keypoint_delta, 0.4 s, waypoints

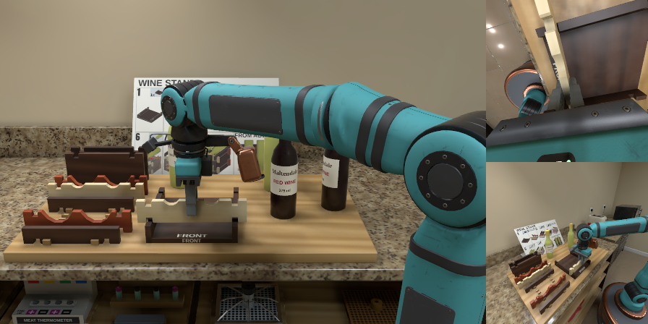R -106 467 954, 0 100 0, 0 0 100, 11. Camera 1450, 0 36 93, 100 0 0

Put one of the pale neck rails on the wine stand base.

R500513500500499511500500489
